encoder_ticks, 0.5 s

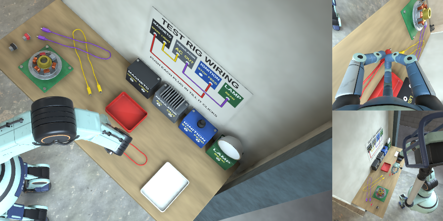R joints -9 33 117 46 59 -97, 305 210 70, -43 57 -70, 44 81 38, 2, tips 0 -14 144, 1 1 138, -10 7 144. Torso joints 287. Base. Camera 361 -276 1476, 16 34 -92, 99 -4 16
1947,2421,3374,2568,2720,939,2,0,-14,144,1,1,138,-10,7,144,287,0,0,2048

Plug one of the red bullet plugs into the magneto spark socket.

1974,2368,3467,2776,2667,945,0,-1,3,134,-1,3,139,9,-14,125,287,0,0,2048
